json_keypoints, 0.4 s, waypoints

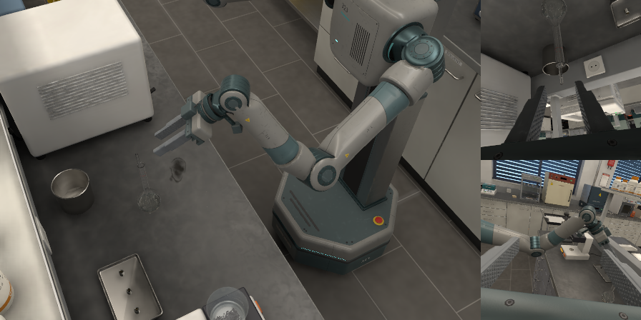R 404 -167 1395, 31 94 -14, 95 -30 7, 128. L 821 119 1196, 67 -32 -67, 43 90 -1, 45. Camera 1041 964 2195, -30 -55 -78, -89 46 1
{"right": {"points": [366.5, -280.2, 1412.5, 333.3, -145.0, 1390.1, 474.0, -189.8, 1400.3]}, "left": {"points": [740.4, 157.4, 1275.5, 834.9, 148.0, 1195.3, 807.3, 89.5, 1195.8]}}

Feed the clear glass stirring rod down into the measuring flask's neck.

{"right": {"points": [366.5, -280.2, 1412.6, 333.5, -145.0, 1389.9, 474.1, -189.9, 1400.3]}, "left": {"points": [712.3, 171.3, 1322.6, 806.4, 162.0, 1242.0, 778.7, 103.4, 1242.5]}}
